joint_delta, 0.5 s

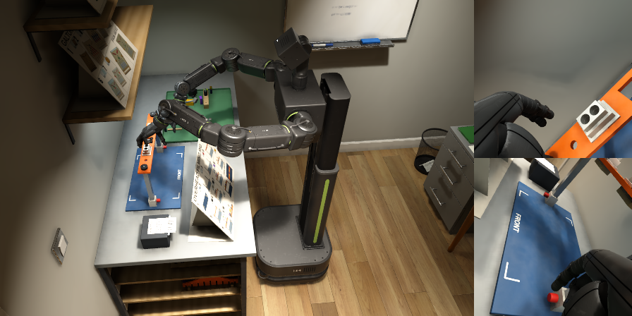R joints 88 46 -105 74 119 -44 -46, 606 -216 122, 0 -1 -100, 50 86 -1, 37, tips 12 6 104, 13 73 105, 6 37 62, -9 34 55, -18 33 50. L joints 105 25 -98 71 74 -70 47, 676 126 316, -1 9 -100, -100 2 1, 81, tips 13 10 103, 20 -89 104, 5 -89 105, -9 -34 55, -18 -33 50. Torso joints 760. Base. Camera 398 1356 1386, -4 -72 -69, -100 7 -2

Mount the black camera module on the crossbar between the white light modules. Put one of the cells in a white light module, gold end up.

R496502503496505498492500t500499500i500500500m500500500r500500500l500500500 L501494500497499498502500t500500500i500500500m500500500r500500500l500500500 B500480491
